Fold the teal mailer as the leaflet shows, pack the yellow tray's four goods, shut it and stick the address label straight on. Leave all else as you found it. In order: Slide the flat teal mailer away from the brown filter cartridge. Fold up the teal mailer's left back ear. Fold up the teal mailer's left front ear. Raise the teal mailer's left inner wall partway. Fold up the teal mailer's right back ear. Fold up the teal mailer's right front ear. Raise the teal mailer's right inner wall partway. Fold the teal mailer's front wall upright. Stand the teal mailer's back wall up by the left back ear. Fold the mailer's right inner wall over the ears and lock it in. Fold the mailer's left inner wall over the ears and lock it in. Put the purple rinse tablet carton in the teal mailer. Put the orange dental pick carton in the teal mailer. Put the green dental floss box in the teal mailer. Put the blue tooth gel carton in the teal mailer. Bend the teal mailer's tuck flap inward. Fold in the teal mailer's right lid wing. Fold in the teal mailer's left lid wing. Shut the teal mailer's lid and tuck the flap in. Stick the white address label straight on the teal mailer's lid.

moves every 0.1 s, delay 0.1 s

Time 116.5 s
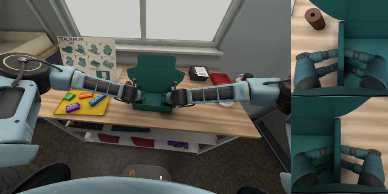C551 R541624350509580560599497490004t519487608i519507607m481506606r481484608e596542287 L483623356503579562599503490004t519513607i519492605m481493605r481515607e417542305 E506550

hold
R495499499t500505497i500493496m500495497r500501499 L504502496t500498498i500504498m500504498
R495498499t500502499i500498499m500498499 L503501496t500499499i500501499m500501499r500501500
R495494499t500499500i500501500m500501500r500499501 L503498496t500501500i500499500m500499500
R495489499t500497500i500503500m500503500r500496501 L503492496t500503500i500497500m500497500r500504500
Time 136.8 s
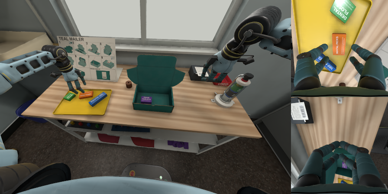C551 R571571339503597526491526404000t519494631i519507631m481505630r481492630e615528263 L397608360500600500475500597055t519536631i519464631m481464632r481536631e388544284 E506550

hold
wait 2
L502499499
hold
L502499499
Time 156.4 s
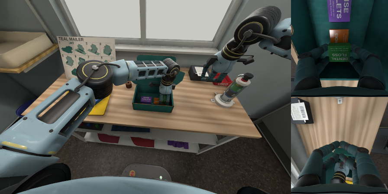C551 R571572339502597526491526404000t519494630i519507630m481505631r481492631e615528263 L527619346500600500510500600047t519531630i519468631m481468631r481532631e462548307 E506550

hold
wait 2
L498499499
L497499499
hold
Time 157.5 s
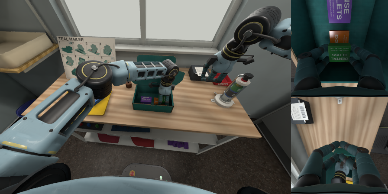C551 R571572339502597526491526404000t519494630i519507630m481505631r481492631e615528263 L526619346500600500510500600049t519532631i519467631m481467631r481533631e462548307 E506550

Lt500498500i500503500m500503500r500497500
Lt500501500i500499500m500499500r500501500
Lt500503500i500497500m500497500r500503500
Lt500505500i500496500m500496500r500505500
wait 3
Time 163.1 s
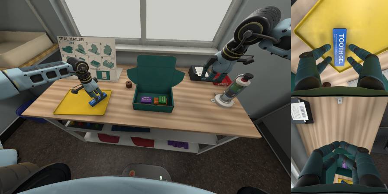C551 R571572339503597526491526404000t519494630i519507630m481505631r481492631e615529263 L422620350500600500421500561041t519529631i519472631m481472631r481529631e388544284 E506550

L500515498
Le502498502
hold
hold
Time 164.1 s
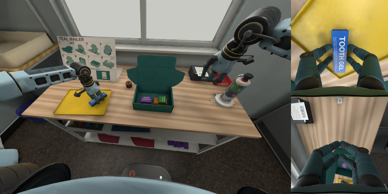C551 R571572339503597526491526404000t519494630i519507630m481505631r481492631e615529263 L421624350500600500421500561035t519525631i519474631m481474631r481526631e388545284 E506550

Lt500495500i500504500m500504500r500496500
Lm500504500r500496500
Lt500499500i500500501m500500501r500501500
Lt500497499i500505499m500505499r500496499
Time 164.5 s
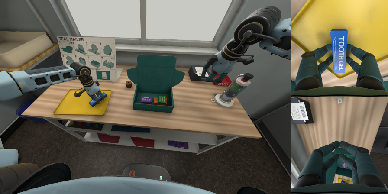C551 R571572339503597526491526404000t519494630i519507630m481505631r481492631e615528264 L421624350500600500421500561030t519522631i519476631m481477631r481523631e388545284 E506550

Lt500494498i500511497m500510497r500491497
Ri500497498 Lt500491497i500514495m500514495r500487496
Li500513496m500513496
hold
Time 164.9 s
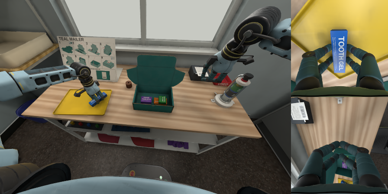C551 R571572339503597526491526404000t519494630i519507630m481505631r481492631e615528263 L421624350500600500421500561027t519521631i519478631m481478631r481522630e388545284 E506550

Ri500497499
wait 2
L500483500
L501467499
L506458499500502500500
L512460498500506500500
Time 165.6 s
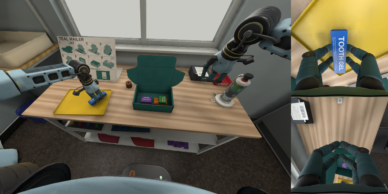C551 R571572339503597526491526404000t519494630i519507630m481505631r481492631e615528263 L422617350500600500421500561027t519521631i519478631m481478631r481522630e388542283 E506550

L522468499500511500500
L531475499500515500500
L540481499500518500500
L545485498500520500500
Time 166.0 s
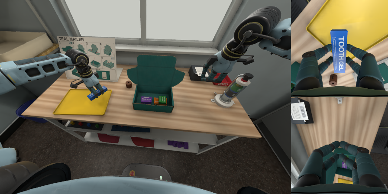C551 R571572339503597526491526404000t519494630i519507630m481505631r481492631e615528264 L430607350500600500430500571027t519521631i519478631m481478631r481522630e390539286 E506550

L547487498500522500500
L547488498500522500500e524491521
Ri500496498 L548489498500522500500e525491520
L549489498500521499500e528489520
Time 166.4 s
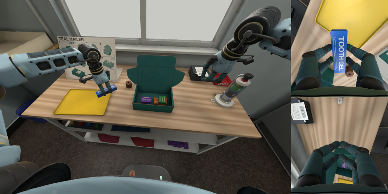C551 R571572339503597526491526404000t519494630i519507630m481505631r481492631e615528263 L445602349500600500450500587027t519521631i519478631m481478631r481522630e397536292 E506550

Ri500496499 L550491497500521499500e529493520
L552492497500520499500e532494520
L554494498500519500500
L556496498500518500500
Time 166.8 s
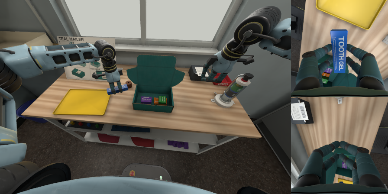C551 R571572339503597526491526404000t519494630i519507631m481505631r481492631e615528263 L463599349500600500474500596027t519521631i519478631m481478631r481522630e408533299 E506550

L558499497500517500500
L560501497500516499500
L562503496500515499500
L562505497501514499500
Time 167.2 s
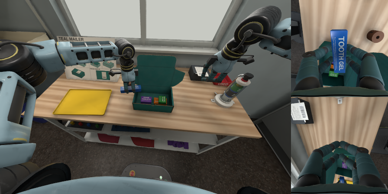C551 R571571339503597526491526404000t519494630i519507631m481505631r481492631e615528263 L483599349499600499494501600027t519521631i519478631m481478631r481522630e424534306 E506550

L554512497501512499500
L543521497501509499500
L526533498500506499500
L512542499
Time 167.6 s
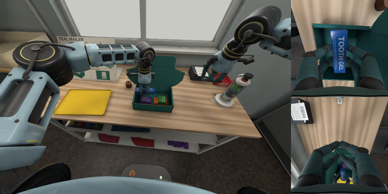C551 R571572339502597526491526404000t519494630i519507631m481505631r481492631e614528263 L502604348500600499508501600027t519521631i519478631m481478631r481522630e438538309 E506550

L503540500
L499532499
L498518499
hold
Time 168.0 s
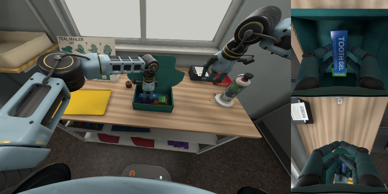C551 R571571339502597526491526404000t519494630i519507631m481505631r481492631e615528263 L504617348500600499510501600027t519521631i519478631m481478631r481522630e440544310 E506550

hold
hold
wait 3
L498500500
hold
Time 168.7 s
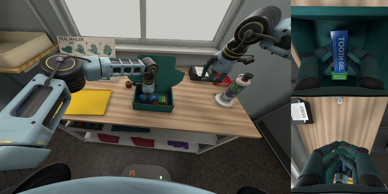C551 R571571339502597526491526404000t519494630i519507631m481505631r481492631e615528263 L503618348500600499509501600027t519521631i519478631m481478631r481522630e439544310 E506550

hold
hold
R498492499 L499499499t500494498i500509497m500509497r500491498
R497485499 Lt500498499i500503499m500503499r500497499
R496479499 L499498499t500501500i500499500m500499500r500501500
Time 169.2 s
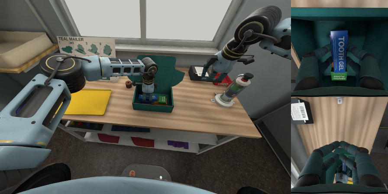C551 R571570339502597526491526404000t519494630i519507631m481505631r481492631e614528263 L503618348500600499509501600027t519521631i519477631m481478631r481522630e439544310 E506550

R494476500 L499496499t500503500i500497500m500497500r500503500
R487471505 L499485498t500505500i500496500m500496500r500505500
R478466512 L499472497
R469462520 L498461494501500499500t500503500m500497500r500502500
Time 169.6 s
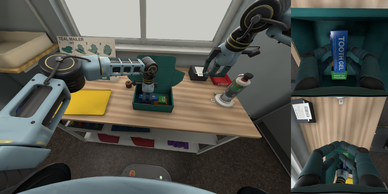C551 R568562340502597526491526404000t519494630i519507631m481505631r481492631e610524267 L503616348500600500509500600035t519525631i519474631m481475631r481526630e438542310 E506550

R464463525 L496458491501500496500t500502500r500501500e486478496
R462472527 L494469484501500490500i500499500m500498500
R463483528 L492483477501501484500
R464491529 L491494471501501479500
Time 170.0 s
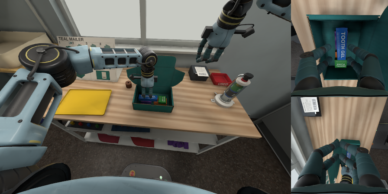C551 R557551349502597525491525404000t519494631i519507631m481505631r481492631e597518277 L503603344507600501509498600039t519528631i519473631m481473631r481527630e429536308 E506550

R465494530 L490497469502501477500
R465495530 L491498468502501476500r500501500
R467495527 L491499470502501478500
R477497519 L494500478501501484500
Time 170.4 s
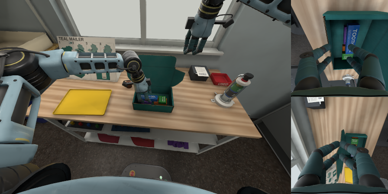C551 R545548359503597525491525404000t519494631i519507631m481505631r481492631e582517285 L500602334533594504509492599039t519528631i519472631m481472631r481527630e410540301 E506550

L497500488
hold
hold
hold
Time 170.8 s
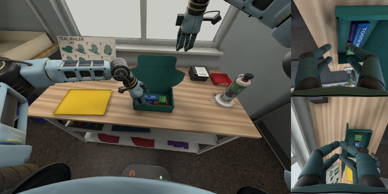C551 R541548363503597525491526404000t519494631i519507631m481505631r481492631e578517287 L500602330543590505509491599039t519528631i519472631m481472631r481528630e406541299 E506550

hold
hold
hold
L501500498
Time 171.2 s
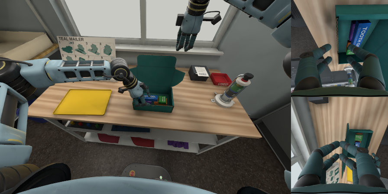C551 R541548363503597526491526404000t519494631i519507631m481505631r481492631e579517287 L499602330543590504509491599039t519528631i519472631m481472631r481528630e406542299 E506550

hold
hold
hold
R494500499i500497498 L502505499t500496500i500504500m500504500r500496500
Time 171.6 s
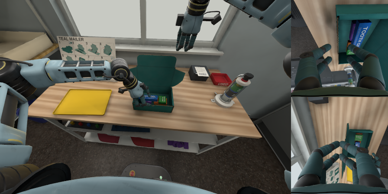C551 R541548363503597526491526404000t519494631i519507631m481505631r481492631e578517287 L500602330543590504509491599039t519528631i519472631m481472631r481528630e406542299 E506550

R488501500 L504511499
R483501500 L506516499t500496500i500504500m500504500
R482501501 L506517499t500496500i500504500m500504500r500496500
R482501500 L506517498t500496500i500504500m500504500
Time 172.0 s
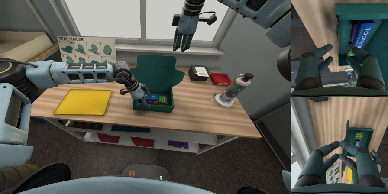C551 R536548364503597526491526404000t519494630i519507630m481505631r481492631e575517288 L501607330543590504509491599031t519523631i519476631m481476631r481524630e408543301 E506550

R483501500 L506516498t500496501i500504501m500504501r500496501
R485502500 L505514498t500496501i500504501m500504501r500496501
R488503500 L505511498t500496500i500504500m500504500
R493505499 L503508498t500495500i500505500m500506500r500495500
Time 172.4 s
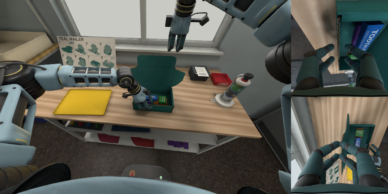C551 R530549364503597526491526404000t519494630i519507630m481505631r481492631e571517289 L503612330543590504509491599021t519518631i519481631m481480631r481520631e410546302 E506550

R496506499 L502505499t500494500i500506500m500506500r500494500
R498506498 L501503499t500495500m500505500
R498507499 L501502499t500495500i500505500m500506500r500495500
R498507499 L501502499t500494500i500506500m500506500r500495500
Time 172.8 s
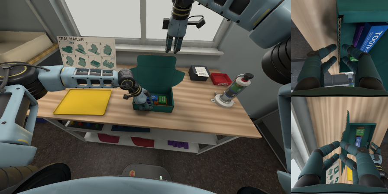C551 R529551364503597526491526404000t519494630i519507630m481505631r481492631e571518289 L504614330543590504509491599009t519512631i519486631m481486631r481514631e410546302 E506550

R498507499 L501502499t500495500i500506500m500506500r500495500
R499507498 L501502499t500495500i500506500m500506500r500495500
R499507498e500500500 L501502499t500495500i500500499m500506500r500495500
R500507499 L501502499t500499500m500501500r500495500
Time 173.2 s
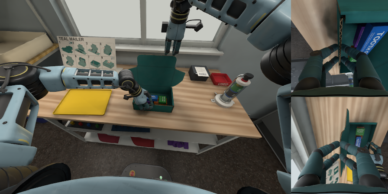C551 R528554364503597526491526404000t519494630i519507630m481505631r481492631e571519290 L504615330543590504509491599000t519507632i519491632m481492632r481509631e410547302 E506550

R500507499 L501502499t500495498i500508497m500507497r500494497
R500506496 Lt500487492i500522489m500521488r500481489
R500504492 L501502499t500479487i500533480m500532478r500471480
R500502488 Lt500477485i500534476m500534475r500468477
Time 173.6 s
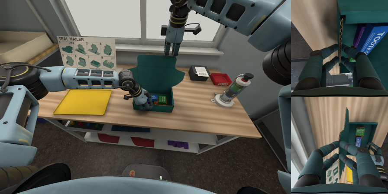C551 R528556364503597526491526404000t519494630i519507630m481504630r481493630e573518289 L504615330543590504509491599000t519505630i519492630m481494631r481507630e410547303 E506550

R500502485t500507498i500492497m500494497r500506497 L501501499t500478486i500534477m500533476
R499504481 Lr500469478
R499505478t500507498m500493497
R498509473502500500500t500507498i500491497r500506498 Li500533478
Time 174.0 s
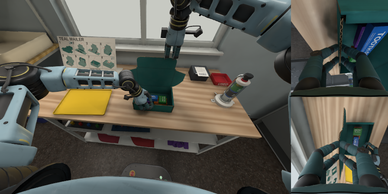C551 R528557358503596526492527404000t519495631i519507630m481504630r481494630e577517288 L504615330543590504509491599000t519505630i519493630m481494630r481507630e411547303 E506550

R498514470504500500500
R498520468507500500500
R498527468509500499500
R499535473513500499500t500506498
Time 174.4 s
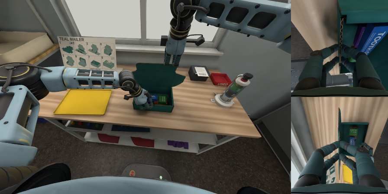C550 R527560348504594535492535407000t519497630i519506631m481505630r481494630e586516284 L504615331543590505509491599000t519505630i519493630m481494630r481507630e411547304 E506550

R500541479517500499500i500491497r500507498
R500541487520500499500t500506498r500507497
R500540493521500499500i500492497m500492497
R501539501522500499500
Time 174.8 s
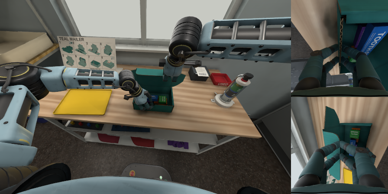C550 R526573342506583555493555417000t518497631i519506631m481505631r481495630e592517281 L504615330543590504509491599000t519505630i519493630m481494630r481507630e411547303 E506550

R501536507521500499500t500504498m500492497e497507507
R500524507515499499500
R500513504t500505497i500489495m500490495r500508496
R500504501503500500500t500508496i500487494m500487494r500511495
